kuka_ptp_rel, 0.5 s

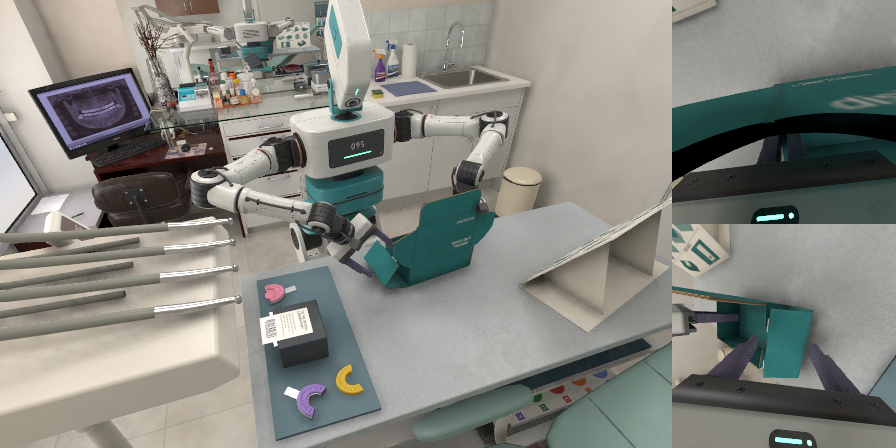R joints 103 54 -108 108 124 -50 43, 448 -90 67, 3 64 -77, -4 -76 -64, 96. L joints 100 39 -101 100 -83 84 -123, 465 173 26, 0 0 -100, -6 -100 0, 9. Torso joints 298. Base. Camera 1100 -512 742, -75 33 -58, 43 90 -4

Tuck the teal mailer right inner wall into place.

R: PTP_REL {A1 -0.46, A2 -3.78, A3 0.22, A4 -0.11, A5 -1.87, A6 2.47, A7 4.14}
R: GRIP(93.0)
L: PTP_REL {A1 -0.01, A2 -0.04, A3 -0.02, A4 0.02, A5 -0.05, A6 -0.01, A7 0.07}
L: GRIP(5.5)
